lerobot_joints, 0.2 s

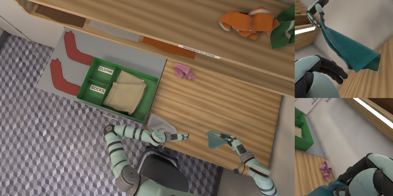R joints 61 78 -14 123 112 -75 37, 483 -182 1117, 25 24 -94, 67 66 34, 0, tips 13 33 105, 18 44 106, 2 40 106. L joints 50 57 -49 136 44 -41 46, 415 10 932, 28 -50 -82, -40 72 -57, 48, tips 12 -9 104, 17 -70 105, 4 -69 105. Torso joints 190. Base. Camera 343 229 2073, 19 8 -98, 39 -92 0
{"right_j1.pos": 61.4, "right_j2.pos": 78.0, "right_j3.pos": -14.3, "right_j4.pos": 122.5, "right_j5.pos": 111.7, "right_j6.pos": -75.0, "right_j7.pos": 37.2, "right_grip.pos": 0, "right_thumb_x.pos": 12.7, "right_thumb_y.pos": 33.4, "right_thumb_z.pos": 104.8, "right_index_x.pos": 18.5, "right_index_y.pos": 44.3, "right_index_z.pos": 106.2, "right_middle_x.pos": 2.2, "right_middle_y.pos": 40.4, "right_middle_z.pos": 106.2, "left_j1.pos": 49.6, "left_j2.pos": 56.7, "left_j3.pos": -48.6, "left_j4.pos": 136.4, "left_j5.pos": 44.1, "left_j6.pos": -40.8, "left_j7.pos": 45.7, "left_grip.pos": 60, "left_thumb_x.pos": 12.5, "left_thumb_y.pos": -9.0, "left_thumb_z.pos": 104.3, "left_index_x.pos": 17.4, "left_index_y.pos": -69.7, "left_index_z.pos": 104.9, "left_middle_x.pos": 3.5, "left_middle_y.pos": -69.5, "left_middle_z.pos": 105.1, "t1.pos": 189.6, "forward.pos": 0.0, "left.pos": 0.0, "turn_left.pos": 0.0}

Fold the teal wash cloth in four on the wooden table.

{"right_j1.pos": 61.4, "right_j2.pos": 78.0, "right_j3.pos": -14.3, "right_j4.pos": 122.5, "right_j5.pos": 111.7, "right_j6.pos": -75.0, "right_j7.pos": 37.2, "right_grip.pos": 0, "right_thumb_x.pos": 17.0, "right_thumb_y.pos": 65.5, "right_thumb_z.pos": 87.0, "right_index_x.pos": 15.2, "right_index_y.pos": 22.0, "right_index_z.pos": 94.8, "right_middle_x.pos": 5.3, "right_middle_y.pos": 27.6, "right_middle_z.pos": 98.0, "left_j1.pos": 49.6, "left_j2.pos": 56.7, "left_j3.pos": -48.6, "left_j4.pos": 136.4, "left_j5.pos": 44.1, "left_j6.pos": -40.7, "left_j7.pos": 45.7, "left_grip.pos": 59, "left_thumb_x.pos": 12.5, "left_thumb_y.pos": -8.8, "left_thumb_z.pos": 104.3, "left_index_x.pos": 17.4, "left_index_y.pos": -69.9, "left_index_z.pos": 104.9, "left_middle_x.pos": 3.6, "left_middle_y.pos": -69.6, "left_middle_z.pos": 105.1, "t1.pos": 189.6, "forward.pos": 0.0, "left.pos": 0.0, "turn_left.pos": 0.0}
